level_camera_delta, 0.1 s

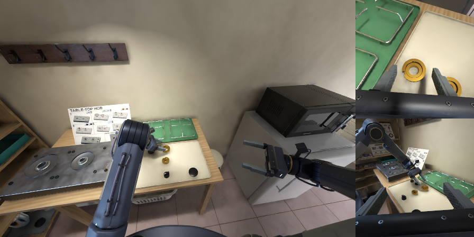R 283 413 300, -90 12 43, 43 -3 90, 110. L -110 655 542, 66 68 32, 44 0 -90, 68. Base. Camera 728, 0 61 79, 100 0 0

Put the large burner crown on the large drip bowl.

R500500500 L514523507
